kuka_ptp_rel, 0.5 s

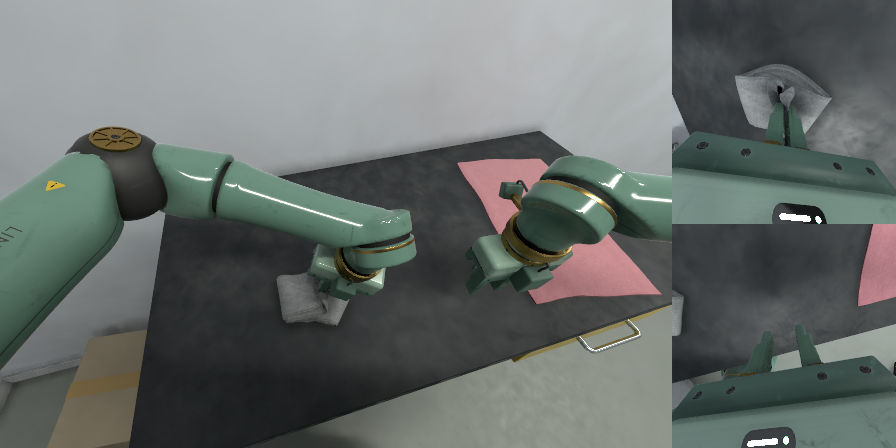R joints 99 62 -103 132 -130 94 33, 378 -241 952, 10 2 -100, 18 -98 0, 32. L joints 93 1 -108 97 -142 116 50, 405 17 894, 17 35 -92, -14 -91 -38, 4. Torso joints 330. Base. Head 0 49. Camera 147 0 1364, 66 0 -75, 0 -100 0

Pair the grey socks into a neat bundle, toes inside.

R: PTP_REL {A1 -0.02, A2 0.04, A3 0.00, A4 -0.03, A5 0.01, A6 -0.04, A7 -0.05}
L: PTP_REL {A1 -0.79, A2 -0.97, A3 -0.66, A4 -1.23, A5 -0.29, A6 -0.48, A7 -0.06}
L: GRIP(2.5)
